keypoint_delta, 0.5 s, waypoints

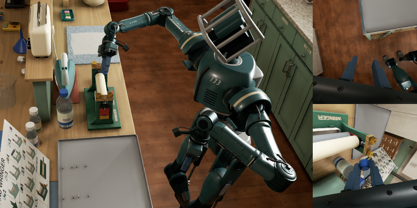R -136 1170 1574, -8 60 -79, 50 -67 -56, 21. L 210 1159 1019, -24 96 -12, 17 16 97, 34. Base. Camera 2286, 6 65 76, 100 -9 0

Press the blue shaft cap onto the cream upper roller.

R476516672492465474452467492 L500500500 B500500500
